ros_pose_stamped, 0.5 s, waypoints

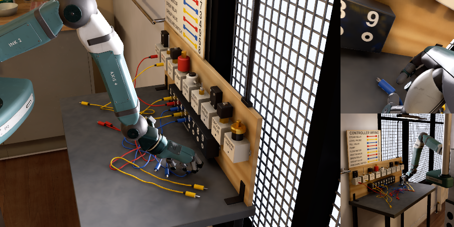R 624 118 13, 16 27 -95, 98 -17 12, 10, tips 17 29 106, 17 65 108, 7 43 75. Base. Camera 722 -908 808, -12 86 -50, 99 14 0
pose: {position: {x: 0.6236, y: 0.1181, z: 0.0125}, orientation: {x: -0.750, y: -0.642, z: -0.152, w: 0.052}}
gripper: {position: 0.0104}
thumb: {thumb_x: 0.0174, thumb_y: 0.0288, thumb_z: 0.1060}
index: {index_x: 0.0175, index_y: 0.0649, index_z: 0.1077}
middle: {middle_x: 0.0065, middle_y: 0.0433, middle_z: 0.0746}
base: {forward: 0.0000, left: 0.0000, turn_left: 0.000}

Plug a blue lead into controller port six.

pose: {position: {x: 0.6227, y: 0.1221, z: 0.0132}, orientation: {x: -0.813, y: -0.495, z: -0.273, w: 0.141}}
gripper: {position: 0.0101}
thumb: {thumb_x: 0.0174, thumb_y: 0.0289, thumb_z: 0.1059}
index: {index_x: 0.0176, index_y: 0.0652, index_z: 0.1076}
middle: {middle_x: 0.0065, middle_y: 0.0435, middle_z: 0.0738}
